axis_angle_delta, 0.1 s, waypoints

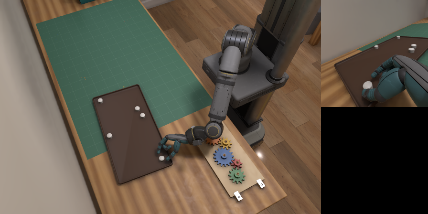R 586 279 28, 75 32 -58, 40 -92 0, 19, tips 13 17 105, 13 61 106, 5 37 62. Base. Camera 784 670 1010, -24 -50 -83, -89 45 -1

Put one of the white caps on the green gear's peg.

position: 0.7 0.3 -0.9; rotation: 0.51 0.44 0.74 0.8; gripper: 1.8; thumb: 0.0 0.0 0.0; index: 0.0 0.0 0.0; middle: 0.0 0.0 -0.1
base: 0.0 0.0 0.0
